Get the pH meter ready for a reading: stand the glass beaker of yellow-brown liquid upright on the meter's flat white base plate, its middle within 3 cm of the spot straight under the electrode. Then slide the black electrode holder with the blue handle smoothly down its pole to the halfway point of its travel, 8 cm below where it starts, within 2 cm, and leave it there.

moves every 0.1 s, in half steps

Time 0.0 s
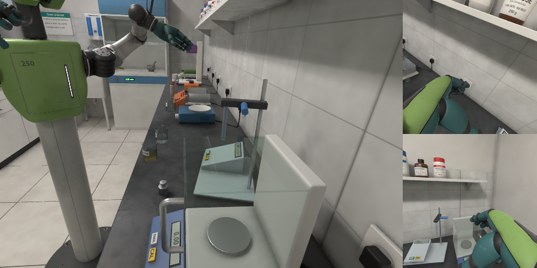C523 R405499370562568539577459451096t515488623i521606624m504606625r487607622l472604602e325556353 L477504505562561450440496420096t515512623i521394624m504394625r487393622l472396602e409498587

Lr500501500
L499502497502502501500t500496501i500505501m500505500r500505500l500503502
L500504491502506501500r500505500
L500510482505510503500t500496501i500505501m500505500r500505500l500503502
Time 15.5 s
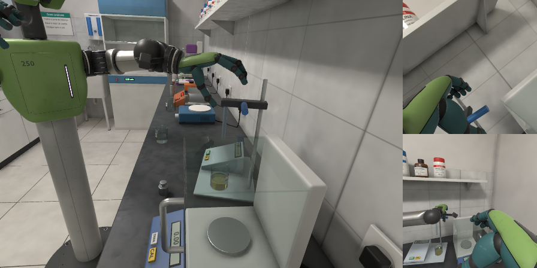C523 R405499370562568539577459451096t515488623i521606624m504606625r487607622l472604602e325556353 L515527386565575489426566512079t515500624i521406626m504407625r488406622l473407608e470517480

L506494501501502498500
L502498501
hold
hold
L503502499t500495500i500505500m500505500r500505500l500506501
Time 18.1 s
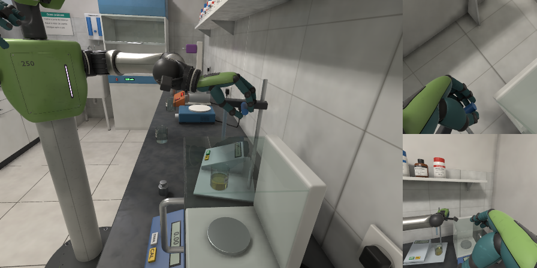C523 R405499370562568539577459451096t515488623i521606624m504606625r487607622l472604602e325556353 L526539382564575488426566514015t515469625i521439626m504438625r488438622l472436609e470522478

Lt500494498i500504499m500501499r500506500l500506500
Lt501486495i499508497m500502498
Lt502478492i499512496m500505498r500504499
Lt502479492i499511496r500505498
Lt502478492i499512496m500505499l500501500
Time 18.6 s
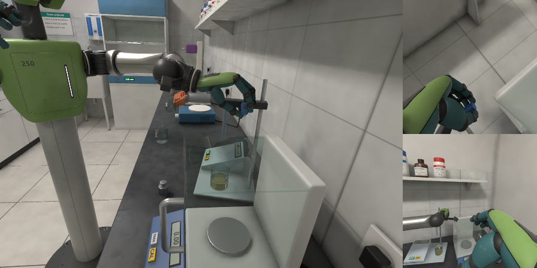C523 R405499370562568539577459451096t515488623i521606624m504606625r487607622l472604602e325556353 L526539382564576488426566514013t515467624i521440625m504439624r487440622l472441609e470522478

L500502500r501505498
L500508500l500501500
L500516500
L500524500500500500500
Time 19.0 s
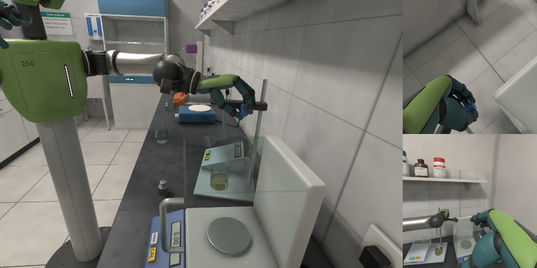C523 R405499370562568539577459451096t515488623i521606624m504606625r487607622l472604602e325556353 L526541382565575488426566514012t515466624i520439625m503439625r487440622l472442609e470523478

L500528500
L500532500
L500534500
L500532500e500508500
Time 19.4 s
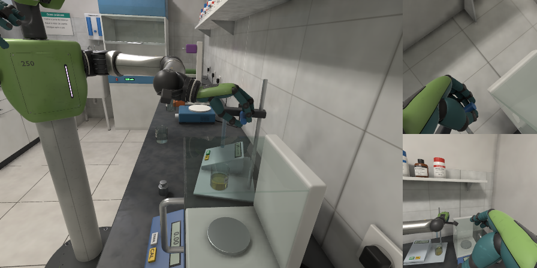C523 R405499370562568539577459451096t515488623i521606624m504606625r487607622l472604602e325556353 L526546382565575488426566514012t515466624i520439625m503439625r487440622l472442609e470526479

L500532500e500506500
L500532500
L500534500
L500532500
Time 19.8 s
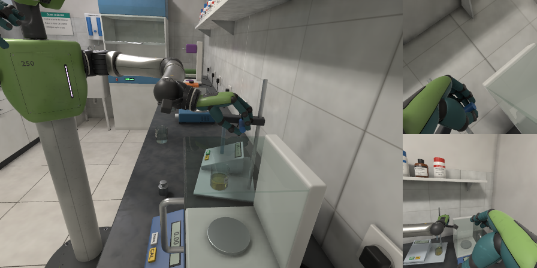C523 R405499370562568539577459451096t515488623i521606624m504606625r487607622l472604602e325556353 L526552382565575488426566514012t515466624i520439625m503439625r487440622l472442609e470527478

L500532500
L500530500
L500528500t502480493m501505498
L500524500
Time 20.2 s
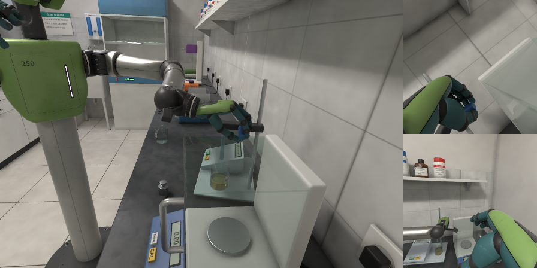C523 R405499370562568539577459451096t515488623i521606624m504606625r487607622l472604602e325556353 L526557382565575488426566514012t515466624i520439625m504439625r487440622l472442609e470530478

L500518500
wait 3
Lt501490497i500506498m500503499r500503499
L500502500t500501500i500501500m500501500r500501500
Li500499500m500499500r500499500l500499500
Lt500501500i500498500m500498500r500498500l500498500
L500500500t500501500i500498500m500497500r500497500l500497500
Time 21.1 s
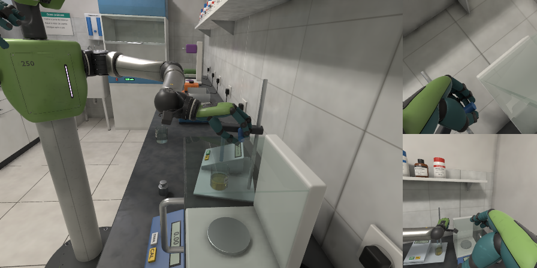C523 R405499370562568539577459451096t515488623i521606624m504606625r487607622l472604602e325556353 L526558382565575488426566514016t515468624i520437626m504438625r487438622l472441609e470531478

Lt500502500i500497500m500497500r500497500l500496500
L497494501t500508500i500492500m500492500r500490500l500488500
L492488503t500513500i500487500m500487500r500487499l500486500
L482480505t500517500i500484500m500484500r501489500l499483501
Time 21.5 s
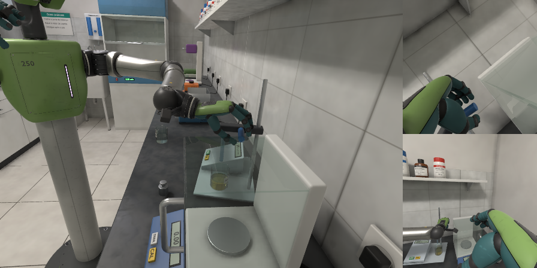C523 R405499370562568539577459451096t515488623i521606624m504606625r487607622l472604602e325556353 L525557383565575488426566514037t515478624i520427626m504426625r487427622l472427609e470530479

L473472505t500515500i500486500m500486500r500488500l500483500e503480508
L462462508m500492500r500490500
L453456514
L441452524
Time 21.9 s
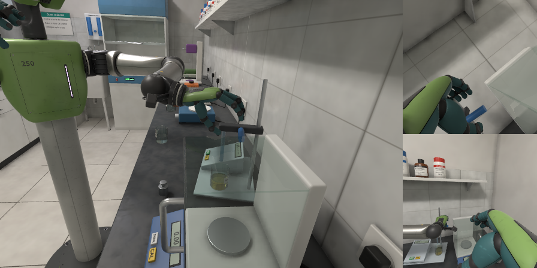C523 R405499370562568539577459451096t515488623i521606624m504606625r487607622l472604602e325556353 L516548385565575488426566514060t515490624i521416626m504416625r487415622l472413609e471526481

L434456530
L434458530e505476521
L443464530e503476517
L454472524
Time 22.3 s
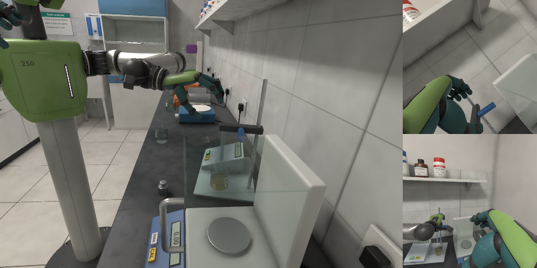C523 R405499370562568539577459451096t515488623i521606624m504606625r487607622l472604602e325556353 L502539392565575487426566514060t515491624i520415626m504416625r487415622l472413609e472522486

L464478518
L474486512
L483490507
hold
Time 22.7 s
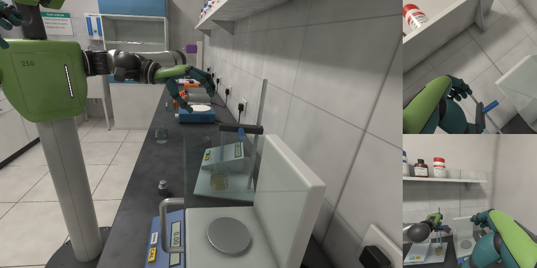C523 R405499370562568539577459451096t515488623i521606624m504606625r487607622l472604602e325556353 L498536394565575488426566514060t515491624i520415626m504416625r487415622l472413609e472520487

hold
hold
hold
hold
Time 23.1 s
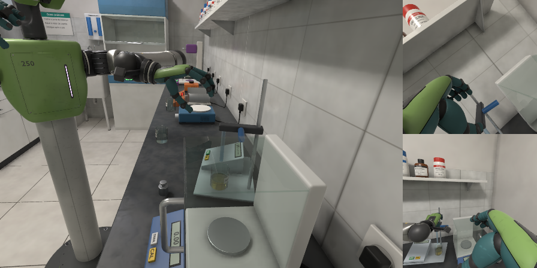C523 R405499370562568539577459451096t515488623i521606624m504606625r487607622l472604602e325556353 L498536394565575488426566514060t515491624i520415626m504416625r487415622l472413609e472520487

hold
hold
hold
hold
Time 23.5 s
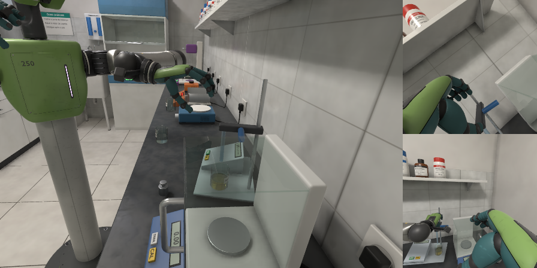C523 R405499370562568539577459451096t515488623i521606624m504606625r487607622l472604602e325556353 L498536394565575488426566514060t515491624i520415626m504416625r487415622l472413609e472520487

done
